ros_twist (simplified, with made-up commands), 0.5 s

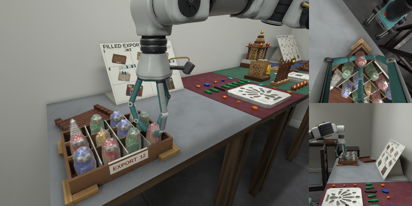R 516 5 73, 0 1 -100, -30 96 1, 33, tips 0 -22 199, 21 12 199, -19 11 199. Base. Camera 211 219 320, 74 -53 -41, -58 -81 -1

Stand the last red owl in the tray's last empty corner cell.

twist: {linear: {x: 0.000, y: 0.000, z: 0.008}, angular: {x: 0.00, y: 0.00, z: 0.00}}
gripper: {position: 0.040}
thumb: {thumb_x: 0.000, thumb_y: -0.023, thumb_z: 0.005}
index: {index_x: 0.036, index_y: 0.019, index_z: 0.010}
middle: {middle_x: -0.035, middle_y: 0.019, middle_z: 0.010}
cmd_vel: {linear: {x: 0.000, y: 0.000}, angular: {z: 0.000}}
